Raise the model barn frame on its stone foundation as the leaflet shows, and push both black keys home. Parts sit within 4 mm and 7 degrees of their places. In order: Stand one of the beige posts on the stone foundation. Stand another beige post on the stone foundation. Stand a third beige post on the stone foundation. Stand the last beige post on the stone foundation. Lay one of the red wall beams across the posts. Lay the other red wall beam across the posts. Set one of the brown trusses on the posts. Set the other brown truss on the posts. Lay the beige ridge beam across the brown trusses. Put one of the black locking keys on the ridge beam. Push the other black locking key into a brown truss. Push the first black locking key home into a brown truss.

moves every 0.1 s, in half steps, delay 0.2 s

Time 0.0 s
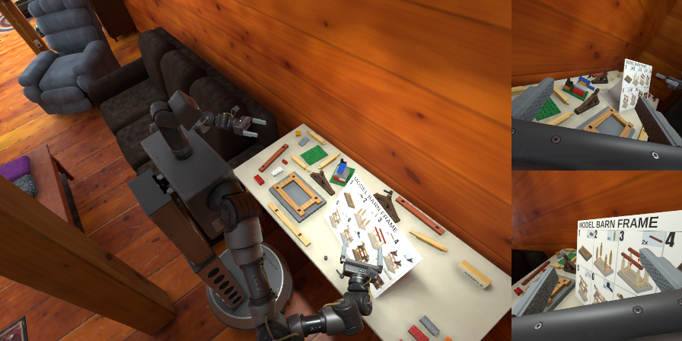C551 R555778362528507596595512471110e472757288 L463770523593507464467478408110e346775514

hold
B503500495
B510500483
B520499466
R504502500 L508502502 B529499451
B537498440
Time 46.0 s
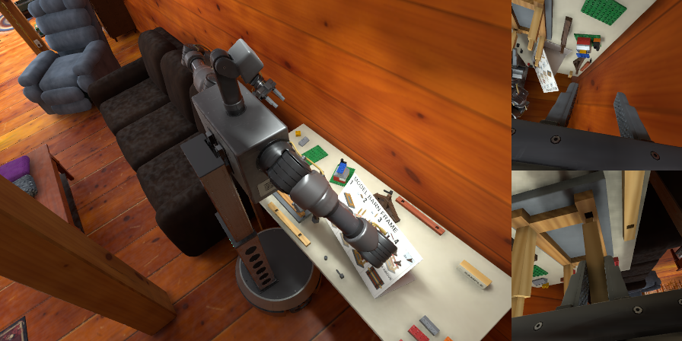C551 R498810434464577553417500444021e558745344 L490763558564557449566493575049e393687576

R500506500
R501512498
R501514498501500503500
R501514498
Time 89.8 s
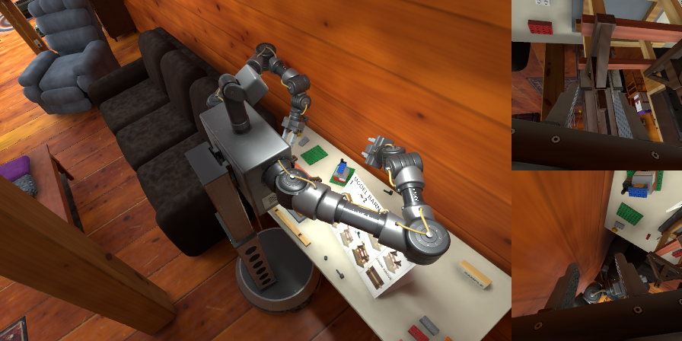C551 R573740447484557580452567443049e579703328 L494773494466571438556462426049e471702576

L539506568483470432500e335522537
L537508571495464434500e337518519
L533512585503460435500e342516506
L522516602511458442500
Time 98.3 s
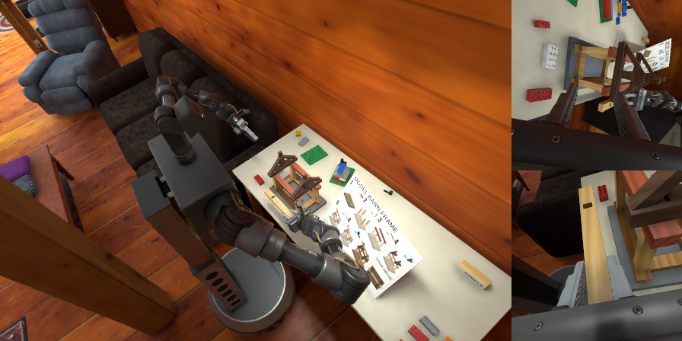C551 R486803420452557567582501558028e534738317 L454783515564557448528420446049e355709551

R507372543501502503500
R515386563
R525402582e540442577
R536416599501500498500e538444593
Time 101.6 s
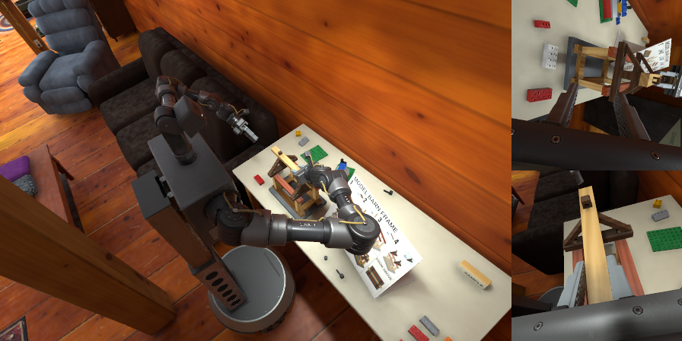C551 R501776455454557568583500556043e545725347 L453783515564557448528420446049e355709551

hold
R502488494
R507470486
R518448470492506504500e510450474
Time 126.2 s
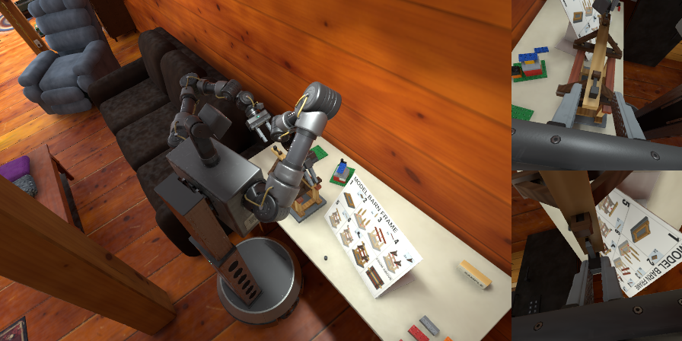C551 R519770429532582453583500556013e528665434 L476760492546558433418500443041e383718561

hold
hold
hold
R500502503 L502500501
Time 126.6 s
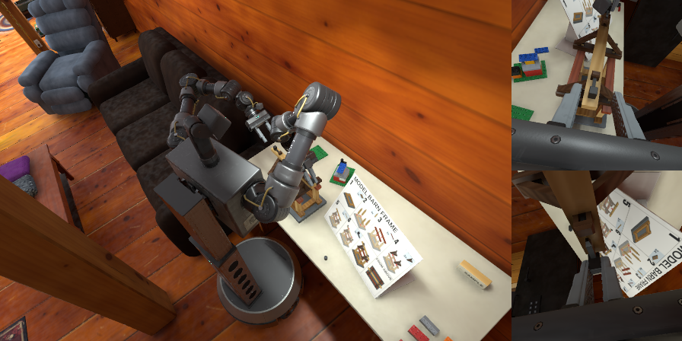C551 R518769428532582453583500556013e528665434 L475759492547558433418500443041e383718561

R502500501 L502500501
hold
hold
hold
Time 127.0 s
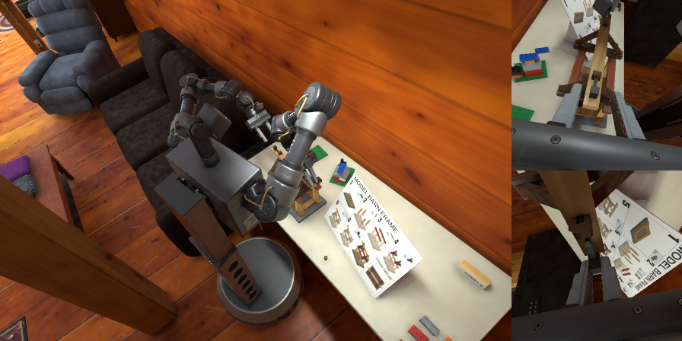C551 R519769429532582453583500556013e528666434 L476760492547558433418500443041e383718561

R498506503 L504518491500502500500
R495512506502500501500 L510534483
R494512508 L514544481
R495506506 L513542482
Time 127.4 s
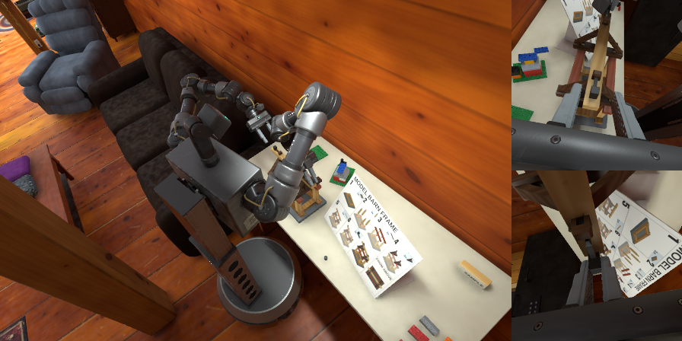C551 R518771429532582453583500556013e528667435 L476763490546558432417500444041e385720561

R495502506 L509534484
R495500506 L507524488
R495500506
R496502505 L501504498
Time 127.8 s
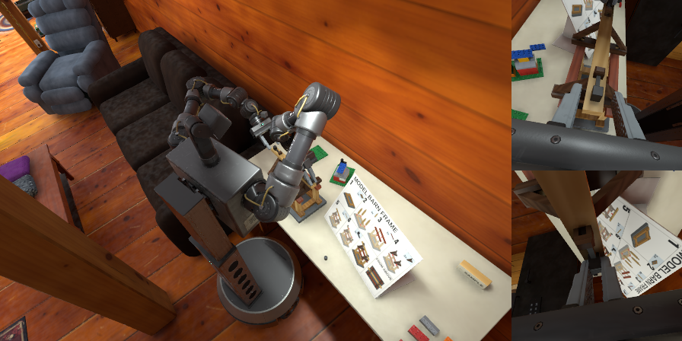C551 R517771431532582453583500556013e527667436 L479770487546558432417500444041e389725561

hold
hold
L500500500500500500460
hold
hold
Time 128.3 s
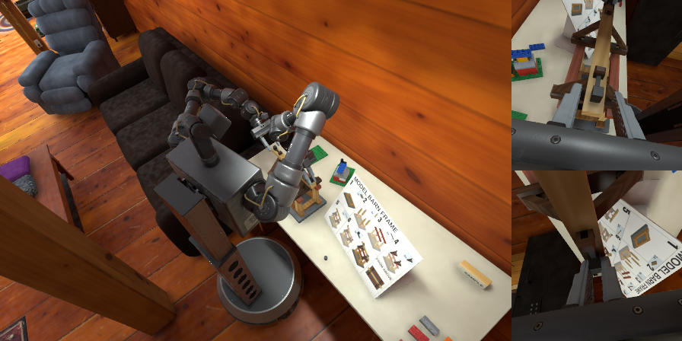C551 R517771431532582453583500556013e527667437 L479771487546558432417500444041e390725561

hold
hold
hold
hold
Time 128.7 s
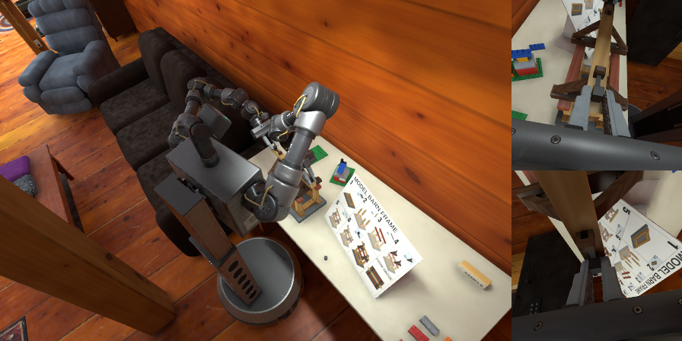C551 R517771431532582453583500556013e527667437 L479771487546558432417500444013e390725561

hold
hold
hold
L498498499
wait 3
R495500506 L506500492
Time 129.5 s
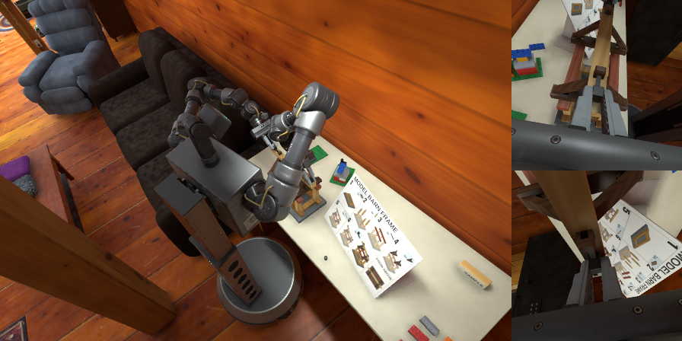C551 R517771431532582453583500556013e527667437 L479770487546558433417500444013e390725561

R489500515e484498508 L509500484
R486502519 L511500481
R485502521 L513498479
R486502522 L514498478
R486502522 L515498476e526496499
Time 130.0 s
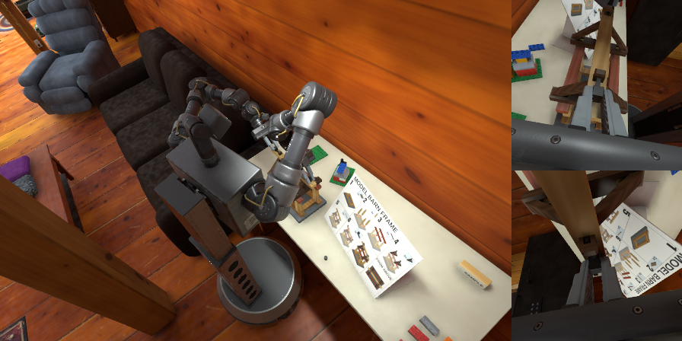C551 R515771434532582453583500556013e524667439 L480771485546558433417500444013e393725561

R485502521 L515498476
R485502521 L514498478
hold
hold
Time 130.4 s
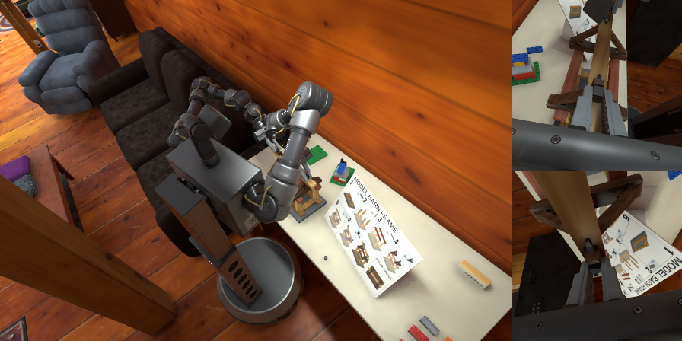C551 R513771437532582452583500556013e521668441 L482771481546558433417500444013e397724560

R492502511 L507500488
hold
hold
R496502505 L502500497
R501502498 L499500502
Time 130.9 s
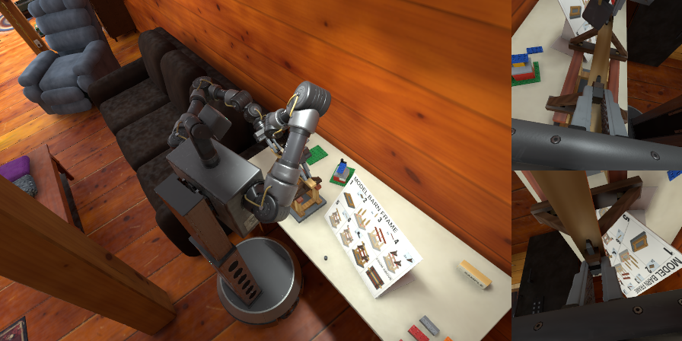C551 R513771437533581452583500556013e521668441 L483771481546559433417500444013e397724560

L498500503
R502500497502500501528 L498500503498500499528
R501500498
L499498502
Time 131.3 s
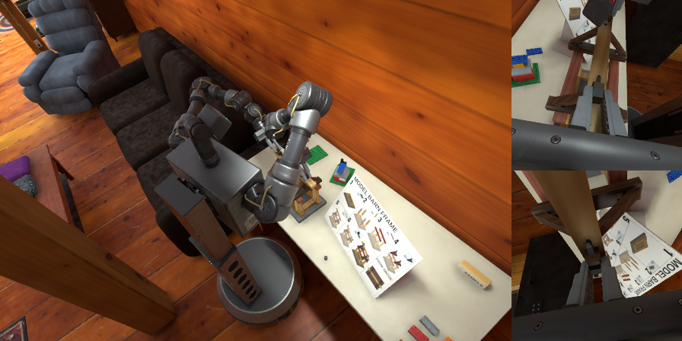C551 R513771437532582453583500556016e522668440 L482771481546557432417500444013e396725560

hold
hold
hold
R500498500 L499498502
